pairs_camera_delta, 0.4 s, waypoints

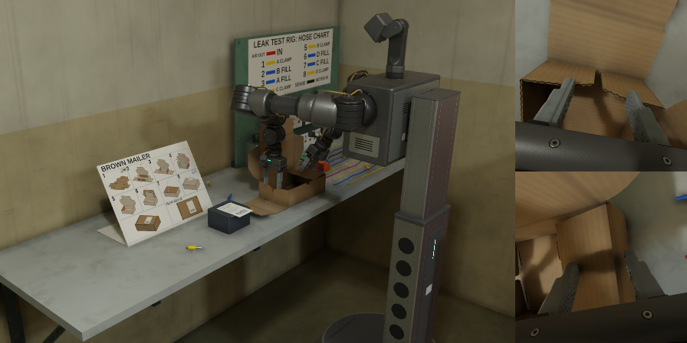R 214 -11 2471, -49 79 36, 60 1 80, 54. L 61 49 2303, -2 94 35, -74 -25 62, 60. Base. Camera 1721, 1 -94 -34

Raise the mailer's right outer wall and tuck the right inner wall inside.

R: position x=-3 y=+27 z=+12 rotation rx=+10.4 ry=+5.7 rz=-7.2 grip=-20 | L: position x=-2 y=+11 z=+5 rotation rx=-0.6 ry=+0.1 rz=-0.5 grip=+1 | base forward=+0 left=+0 turn_left=+0.0
